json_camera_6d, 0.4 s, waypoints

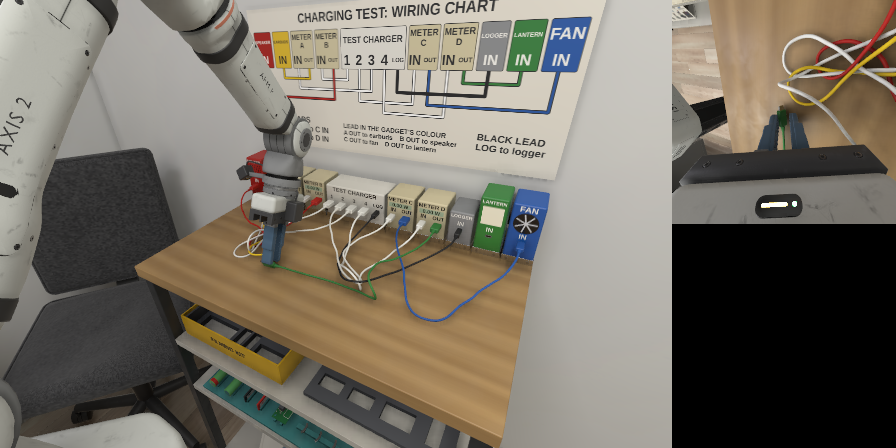R -123 61 661, -17 96 21, 37 -13 92, 15. Base. Camera 398, -5 -87 -50
{"arm": {"position": [-0.123, 0.061, 0.661], "rotation": [-0.913, -0.233, 0.334, 0.371, -0.133, 0.919], "gripper": 0.015}, "base": [0.000, 0.000, 0.000]}

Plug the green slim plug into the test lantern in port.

{"arm": {"position": [-0.125, 0.067, 0.659], "rotation": [-0.913, -0.233, 0.334, 0.370, -0.134, 0.919], "gripper": 0.015}, "base": [0.000, 0.000, 0.000]}
